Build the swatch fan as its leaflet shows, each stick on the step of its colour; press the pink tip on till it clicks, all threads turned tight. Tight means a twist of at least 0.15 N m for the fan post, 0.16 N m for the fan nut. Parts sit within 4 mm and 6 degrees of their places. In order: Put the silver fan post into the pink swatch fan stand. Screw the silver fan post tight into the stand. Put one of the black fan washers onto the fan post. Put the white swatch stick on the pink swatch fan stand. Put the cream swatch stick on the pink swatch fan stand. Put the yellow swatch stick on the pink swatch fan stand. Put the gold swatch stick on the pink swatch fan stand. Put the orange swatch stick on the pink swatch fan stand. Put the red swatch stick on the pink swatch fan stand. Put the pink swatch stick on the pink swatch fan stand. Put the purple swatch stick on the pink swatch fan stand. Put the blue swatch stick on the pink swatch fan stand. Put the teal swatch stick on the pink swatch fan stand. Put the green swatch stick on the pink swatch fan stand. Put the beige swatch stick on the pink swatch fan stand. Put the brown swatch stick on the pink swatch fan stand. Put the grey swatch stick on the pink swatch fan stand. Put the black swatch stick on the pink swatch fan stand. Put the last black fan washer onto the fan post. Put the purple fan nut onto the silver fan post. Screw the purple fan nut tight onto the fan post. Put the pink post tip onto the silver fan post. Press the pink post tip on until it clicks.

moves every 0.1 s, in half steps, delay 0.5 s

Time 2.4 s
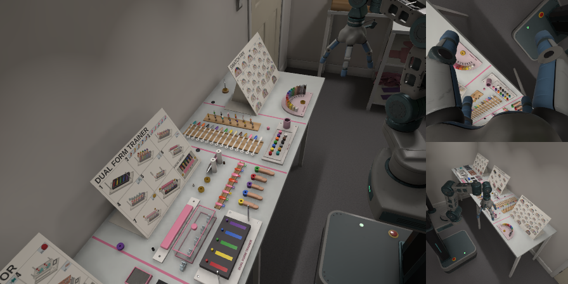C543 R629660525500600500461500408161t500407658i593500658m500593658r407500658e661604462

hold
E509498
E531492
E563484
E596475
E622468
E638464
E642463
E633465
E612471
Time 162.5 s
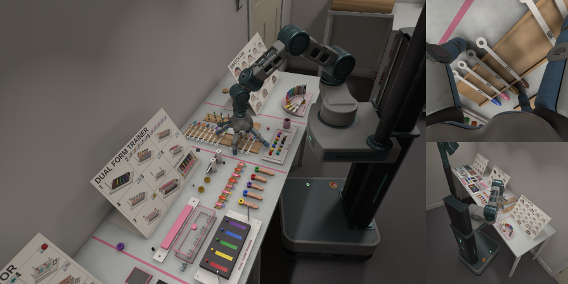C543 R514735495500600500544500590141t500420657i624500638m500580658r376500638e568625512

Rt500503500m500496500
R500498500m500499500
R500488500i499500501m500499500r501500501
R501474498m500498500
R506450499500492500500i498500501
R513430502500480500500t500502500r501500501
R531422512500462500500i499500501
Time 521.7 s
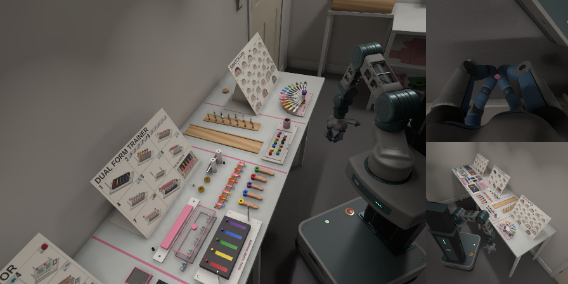C543 R646790547500600500404500473009t500486657i515500658m500514657r486500657e649656527

R500476500m498492496e500476500
R500484500m498492496e500486500
R500490500m498492496
Rm498492496
Rm498492496
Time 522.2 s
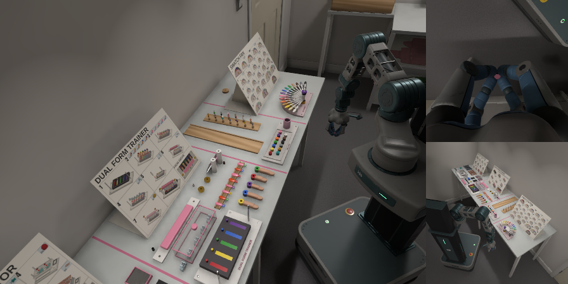C543 R646779547500600500404500473009t500486657i515500658m500514657r486500657e649645527

Rm498492496
Rm498492496
Rm498492496
R500496500m498492496
R500490500498500501500m498492496
R500478500m498492496
R500464500i494500497m498492496
R500450500m498492496
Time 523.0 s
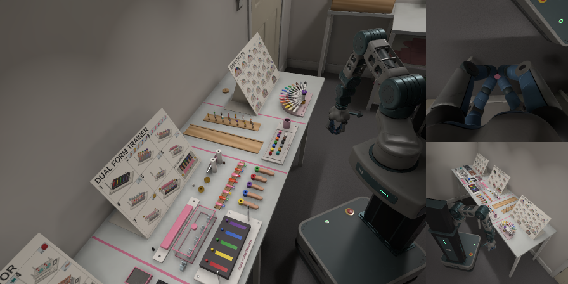C543 R646776547500600500404500473009t500486657i515500658m500514657r486500657e649641527

R499434498m498492496
R497420499m498492496
R497410502m498492496
R497404502m498492496
R496402500m498491496
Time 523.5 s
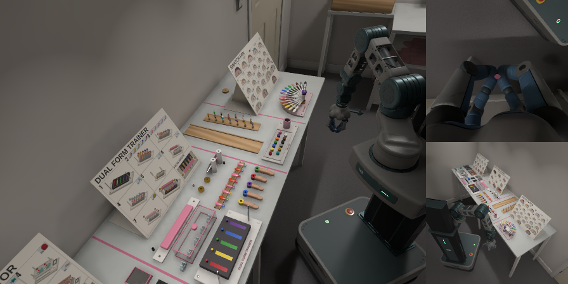C543 R646772547500600500404500473009t500486657i515500658m500514657r486500657e649637526

R492404502m498491496
R490404503m498491496
R487404505m498492496
R481404506m498492496
R474406507m498492495
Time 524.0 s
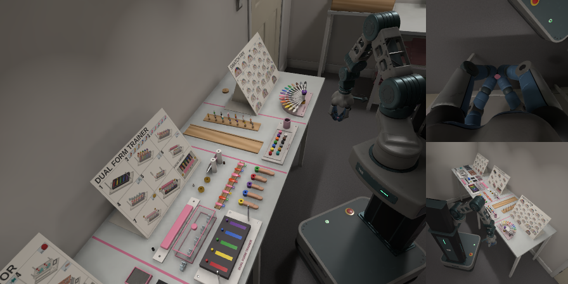C543 R645747547500600500404500473009t500486657i515500658m500514657r486500657e650616513

R467410511m498491495
R459414516m498492496e492482465
R448422518m498492496
R437432522m498492496
R424444528m498492496
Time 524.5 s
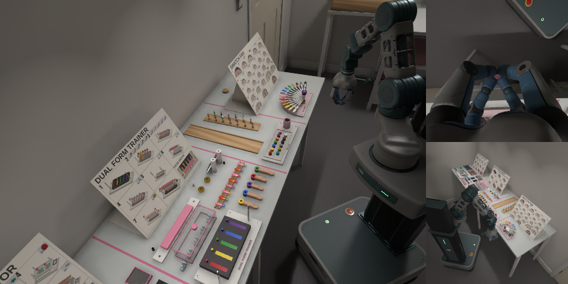C543 R642724548500600500404500473009t500486657i515500658m500514658r486500657e651605500

R416460531m498492496
R415478532m498492496
R418492530m498492496
R428506527m498492496
R441514521m498492496
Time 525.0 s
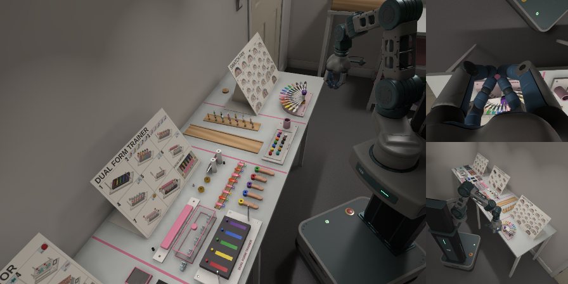C543 R630702552500600500404500473009t500486657i515500658m500514657r486500657e647601492

R454518516m498492496
R467516511m498492496
R481514506m498492496
R491508505m498492496
R497504502m498492496
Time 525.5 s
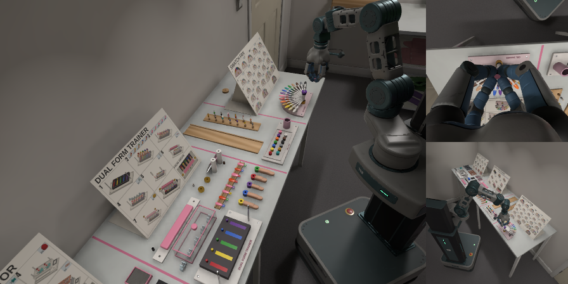C543 R609697559500600499404500473009t500486657i515500658m500514657r486500657e634604498

Rm498492496
Rm498492496
Rm498492496
Rm498492496
Rm498492496
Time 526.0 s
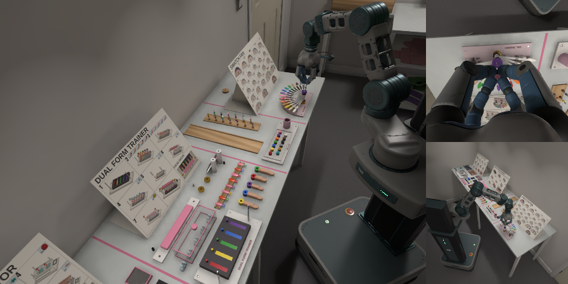C543 R601701562500600499404500473009t500486657i515500658m500514657r486500657e629607502

R500502500m498492496
R500508500m498492496
R500516500m498492496
R499524498m498492496
R499526498m498492496
R500524500502500499500m498492496r508500496
R500518500m498492496
R500510500m498492496
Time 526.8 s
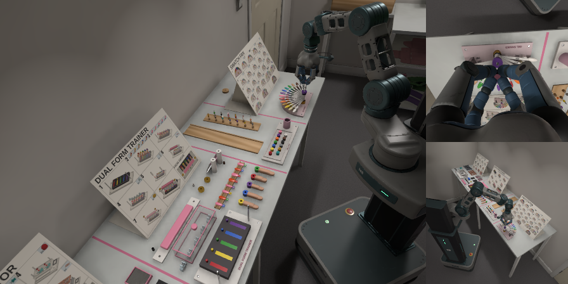C543 R601703562500600499404500473009t500486657i515500658m500514657r486500657e628608503

R500504500m498492496
R500502500m498492496
Rm498492496
Rm498492496
Rm498492496
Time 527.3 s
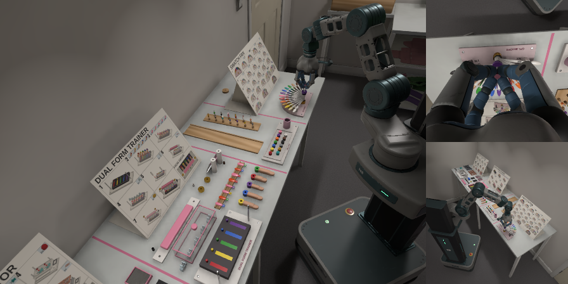C543 R601708562500600500404500473009t500486657i515500658m500514657r486500657e627609504

R500502500m498492496
R500506500m498492496
R500508500m498492496
R500508500m498492496
Rm498492496
R499504498m498492496
Rm498492496
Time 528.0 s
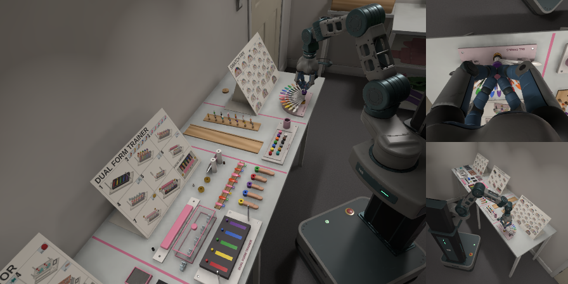C543 R601709562500600500404500473009t500486657i515500658m500514657r486500657e627609504

R500504500m498492496
Rm498492496
R500504500m498492496
R500504500m498492496
R500504500m498492496
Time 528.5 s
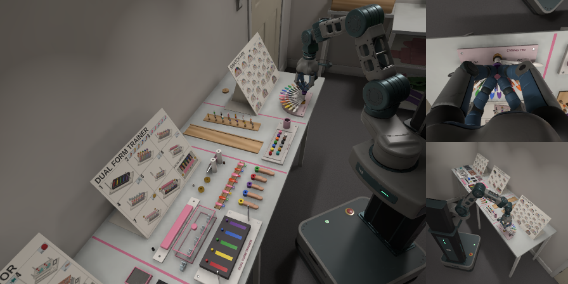C543 R601711562500600500404500473009t500486657i515500658m500514657r486500657e627610505

R500506500m498492496r507500497
Rm498492496
R500508500m498492496
Rm498492496
R500508500m498492496
